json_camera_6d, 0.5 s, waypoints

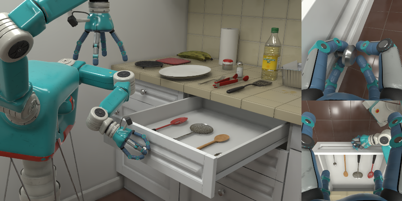R -148 -128 1014, -2 96 30, 4 -29 95, 126, tips 0 -73 123, 72 0 123, 0 72 123, -72 0 123. L -22 187 1265, 83 56 -7, -2 -10 -100, 21, tips 0 18 120, 16 0 121, 0 -16 121, -19 0 122. Camera 1347, 2 -96 -30
{"right": {"position": [-0.148, -0.128, 1.014], "rotation": [-0.999, -0.028, 0.029, 0.036, -0.294, 0.955], "gripper": 0.126, "thumb": [0.000, -0.073, 0.123], "index": [0.072, 0.000, 0.123], "middle": [0.000, 0.072, 0.123], "ring": [-0.072, 0.000, 0.123]}, "left": {"position": [-0.022, 0.187, 1.265], "rotation": [0.561, -0.825, 0.067, -0.020, -0.095, -0.995], "gripper": 0.021, "thumb": [0.000, 0.018, 0.120], "index": [0.016, 0.000, 0.121], "middle": [0.000, -0.016, 0.121], "ring": [-0.019, 0.000, 0.122]}}

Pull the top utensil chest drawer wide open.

{"right": {"position": [-0.148, -0.127, 1.014], "rotation": [-0.999, -0.027, 0.030, 0.037, -0.295, 0.955], "gripper": 0.126, "thumb": [0.000, -0.073, 0.123], "index": [0.072, 0.000, 0.123], "middle": [0.000, 0.072, 0.123], "ring": [-0.072, 0.000, 0.123]}, "left": {"position": [-0.029, 0.183, 1.258], "rotation": [0.559, -0.826, 0.066, -0.026, -0.097, -0.995], "gripper": 0.039, "thumb": [0.000, 0.026, 0.122], "index": [0.029, 0.000, 0.123], "middle": [0.000, -0.029, 0.122], "ring": [-0.028, 0.000, 0.123]}}
